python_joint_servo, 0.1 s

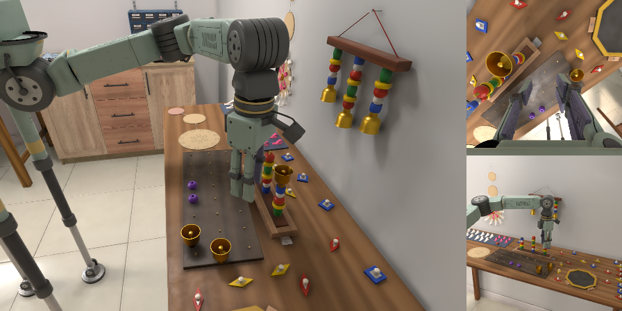R joints -6 105 85 83 77 97 -35, 684 -341 141, 1 0 -100, -69 -73 -1, 44. Torso joints 527. Base. Camera 564 -737 468, 18 82 -54, 98 -21 1
arm.servo_j([-0.102, 1.826, 1.487, 1.441, 1.336, 1.687, -0.608])
arm.gripper.move(0.044)
torso.move(0.527)
base.move(0.000, 0.000, 0.000)

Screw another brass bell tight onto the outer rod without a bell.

arm.servo_j([-0.113, 1.789, 1.461, 1.530, 1.359, 1.691, -0.162])
